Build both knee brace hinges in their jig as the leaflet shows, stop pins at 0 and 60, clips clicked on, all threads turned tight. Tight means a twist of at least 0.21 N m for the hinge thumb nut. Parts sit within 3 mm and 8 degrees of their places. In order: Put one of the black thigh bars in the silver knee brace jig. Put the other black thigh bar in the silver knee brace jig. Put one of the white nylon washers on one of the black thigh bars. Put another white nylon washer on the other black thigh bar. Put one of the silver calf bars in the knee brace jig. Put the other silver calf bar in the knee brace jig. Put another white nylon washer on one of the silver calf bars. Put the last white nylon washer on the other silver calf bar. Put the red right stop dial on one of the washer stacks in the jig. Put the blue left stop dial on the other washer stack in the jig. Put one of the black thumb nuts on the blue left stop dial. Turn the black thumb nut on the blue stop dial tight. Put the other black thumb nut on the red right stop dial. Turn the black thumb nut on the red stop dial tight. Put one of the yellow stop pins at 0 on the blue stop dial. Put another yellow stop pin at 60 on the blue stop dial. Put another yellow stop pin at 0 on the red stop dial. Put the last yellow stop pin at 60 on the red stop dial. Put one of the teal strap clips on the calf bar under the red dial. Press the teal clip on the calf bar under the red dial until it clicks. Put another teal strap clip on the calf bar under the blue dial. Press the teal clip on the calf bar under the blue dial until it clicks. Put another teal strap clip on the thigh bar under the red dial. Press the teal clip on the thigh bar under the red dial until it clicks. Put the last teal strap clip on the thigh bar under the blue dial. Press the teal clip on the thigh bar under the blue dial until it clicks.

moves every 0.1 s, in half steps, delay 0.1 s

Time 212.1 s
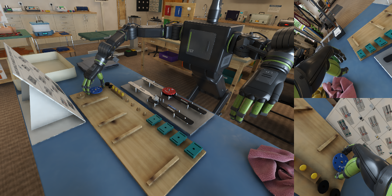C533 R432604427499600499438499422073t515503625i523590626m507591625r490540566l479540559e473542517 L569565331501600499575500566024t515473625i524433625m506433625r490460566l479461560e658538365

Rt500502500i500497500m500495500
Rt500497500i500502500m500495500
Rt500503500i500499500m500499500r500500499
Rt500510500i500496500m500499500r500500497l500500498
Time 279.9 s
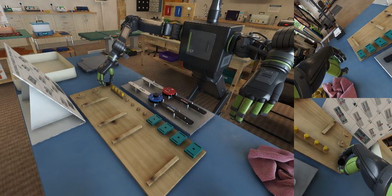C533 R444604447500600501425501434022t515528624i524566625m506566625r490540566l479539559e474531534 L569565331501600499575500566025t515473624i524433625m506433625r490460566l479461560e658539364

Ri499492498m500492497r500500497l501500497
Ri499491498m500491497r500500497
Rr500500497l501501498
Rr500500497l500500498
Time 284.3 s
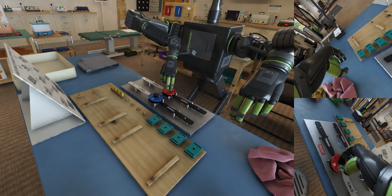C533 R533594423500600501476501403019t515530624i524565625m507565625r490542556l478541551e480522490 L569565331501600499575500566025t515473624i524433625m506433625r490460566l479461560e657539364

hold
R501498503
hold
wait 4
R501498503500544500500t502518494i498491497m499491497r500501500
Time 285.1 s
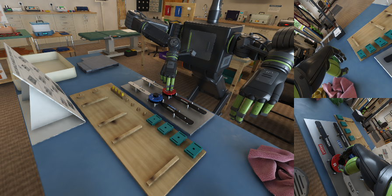C533 R533594423500600501476501403019t515530624i524564625m507565625r490542556l478541551e480522490 L569565331501600499575500566025t515473624i524433625m506433625r490460566l479461560e657539364

R501500503500590500500t503524492i498488496m499488496
R501498503499608502500t503525491i498487496
R501498503499610502500t503526490m499487495
R501498503499610502500t503525491e566502417
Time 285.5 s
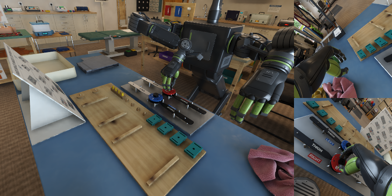C533 R534594422501600500417501443018t514531624i524563625m506565625r490543556l478541551e490525472 L569565331501600499575500566025t515473624i524433625m506433625r490460566l479461560e657539364

R500498504499610502500t504524491m500488495e565498429
R500498504499608502500t504523492i498489496e550524445
R500498504500608500500t504521493i498490497m500489496
R500498504500608500500t503520494e530530469
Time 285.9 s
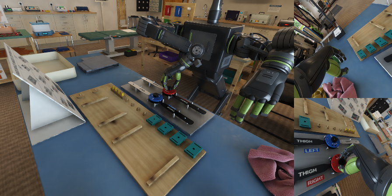C533 R533594422500600500402500522018t515530624i524563625m506565625r490543556l478541551e500529460 L569565331501600499575500566025t515473624i524433625m506433625r490460566l479461560e657539364

R500498504502608501500t503519494i498491497m499490496e527512476
R502498505500608500500t502519494m499491497
R503498503500608500500t502518494i498492497m500492497e507514492
R501500503500606500500
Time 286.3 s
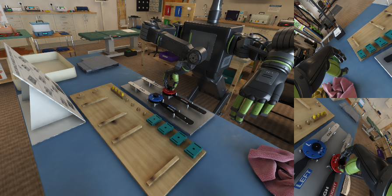C533 R533594422500600500449500586019t515530624i524563625m506565625r490543556l478541551e503532457 L569565331501600499575500566025t515473624i524433625m506433625r490460566l479461560e657539364

R501500503500606500500
R500498504498608499500t502520494i499490497m499490496
R500498504498608499500t502521493i498489497m499489496
R501500503500606500500t502519494i498490497m499490496e458502541
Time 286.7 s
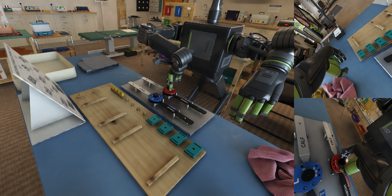C533 R533594422500600500527500596019t516530624i524563625m506564625r490543556l478541551e497536462 L569565331501600499575500566025t515473624i524433625m506433625r490460566l479461560e657539364

R501500503500608500500t501516495i498492498m500492497
R501498503500608500500t501518494i499491497
R504498501498608499500t501515496i499493498m500493498
R502498501498608499500t501515496
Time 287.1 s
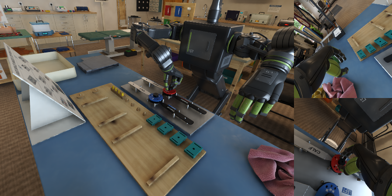C533 R533594423499600500589500546019t516529624i524563625m506564625r490543556l478541551e486535475 L569565331501600499575500566025t515473624i524433625m506433625r490460566l479461560e658539364

R502498501500608500500m500493497
R502498501500608500500t500515496m500495498e462484579
R501498503498606499500t501511497i499496499m500496498
R499498502498598499500t501504499i500499500m500499500
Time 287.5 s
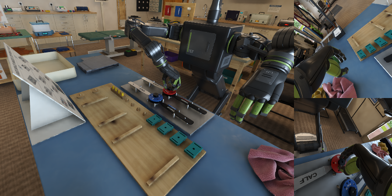C533 R533594422500600501595501468019t514529624i524563625m506564625r490543556l478541551e478531492 L569565331501600499575500566025t515473624i524433625m506433625r490460566l479461560e658539364

R500500500500592500500t501499500i500502500m500501500e512392529
R500500500500550500500t501497500i500503500m500503500e519410506
R500496500498480499500t501495500i500506500m500505500e498516495
R499496502498430499500t501495500m500505500r500499502l500500503e487586480
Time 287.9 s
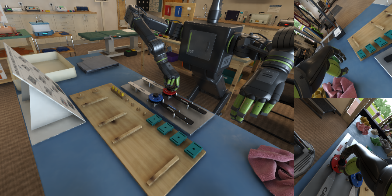C533 R534594422500600501581501441027t515525624i524566625m506568625r490543556l478541551e479520495 L569565331501600499575500566025t515473624i524433625m506433625r490460566l479461560e657539364

R497496503499406497500i500504500m500503500r500498506l500499503
R501496503501394498500t500499500r500499504l501498506
R504496501500390500500l500499504
R504496501500388500500t499501500r500500502
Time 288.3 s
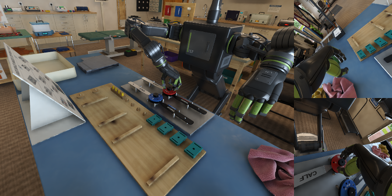C533 R533594422500600500599500512033t516522624i524570625m506571625r490541561l478540556e481534483 L569565331501600499575500566025t515473624i524433625m506433625r490460566l479461560e657539364

R503496503500388500500l500500502
R501498503500388500500r500500502
R501498503502388501500r500500502
R501498503501388503500r500500502l501500501
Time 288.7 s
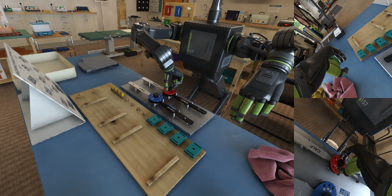C533 R533594422501600500557499582032t515523624i524570625m506571625r490541563l478540558e493535466 L569565331501600499575500566025t515473624i524433625m506433625r490460566l479461560e657539364

R501498503499388502500r500500502
R499498502499388502500
R499498502499388502500r500499501l500499501
R499498504499390502500r500499501
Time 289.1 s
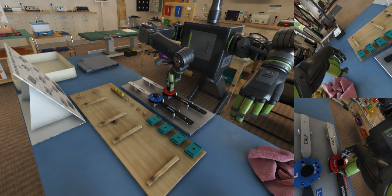C533 R533594422501600500477500597032t515523624i524570625m506571625r490541565l479539559e502533458 L569565331501600499575500566025t515473624i524433625m506433625r490460566l479461560e657539364

R499498504499390502500
R499498502499388502500
R501498503499390502500
R501498503500390500500e482478519
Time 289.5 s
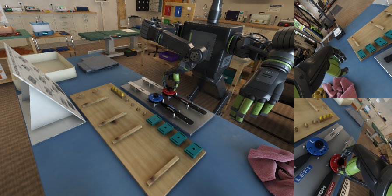C533 R533594422500600500412500548032t515523624i524570625m506571625r490540566l478539560e503528458 L569565331501600499575500566025t515473624i524433625m506433625r490460566l479461560e657539364

R499498502500390500500e470496527
R499498502500390500500e468468537
R499498502500390500500e465448549
R499498502500390500500
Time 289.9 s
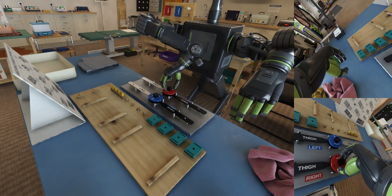C533 R533594422500600500405500467032t515523624i524570625m506571625r490540566l478539560e495521466 L569565331501600499575500566025t515473624i524433625m506433625r490460566l479461560e657539364

R499500502500390500500
R499500504500390500500t500505500i500496500m500495500
R497500503501390498500
R497500501501394498500t500505500i500496500m500495500e454494594
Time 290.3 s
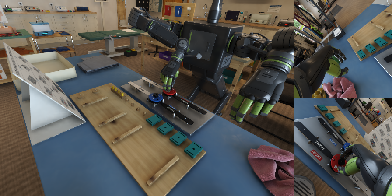C533 R533594423500600501461501408025t515527624i524567625m506567625r490540566l478539560e483518485 L569565331501600499575500566025t515473624i524433625m506433625r490460566l479461560e657539364

R498498499498432499500t500505500i500496500m500495500
R500496500498476499500t500500499i499500500m500499500
R500498500499496497500t501511497i499495499m500495498r500500499l501501499
R499498502t502523492i498489497m500491496r500500497l501500497
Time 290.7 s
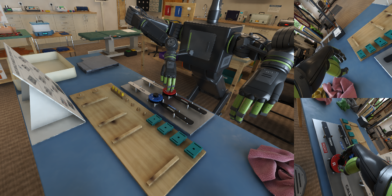C533 R533594422500600500491500400021t515528624i523566625m506564625r490540566l478539560e480517492 L569565331501600499575500566025t515473624i524433625m506433625r490460566l479461560e657539364

Rt503531487i498485495m499486493l501500497
Ri498485495r500500497l501500497
Rt503529489i498484495m499486494r500500497l501501497
Rt503527489
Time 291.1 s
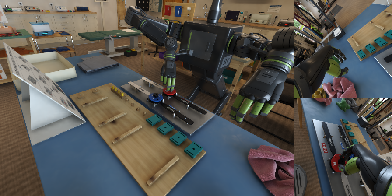C533 R533594422500600500491500400018t515531623i524565625m505563625r490540562l479539556e480518493 L569565331501600499575500566025t515473624i524433625m506433625r490460566l479461560e657539364

R499498502500522500500t502521493i498488496m501490496r500500497l500500498
R499498502500564500500t502516495i498491497m501493497r500501497l500500498
R501498503500598500500t502514496i499492498m501494498l500500498e541504413
R504498501500610500500t503515496i499492498r500501498l500501498
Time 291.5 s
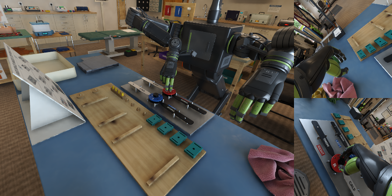C533 R533594422501600500451501413019t514530624i524565625m506563625r490541558l479540553e484519483 L569565331501600499575500566025t515473624i524433625m506433625r490460566l479461560e657539364

R504498501499612502500t503517495r500501498
R501498503501612503500t504519494i498491497m500492497l500501499
R500498504501612503500t504518495r499501499l500501499
R500498504500612500500t504517495r499501499e542554444
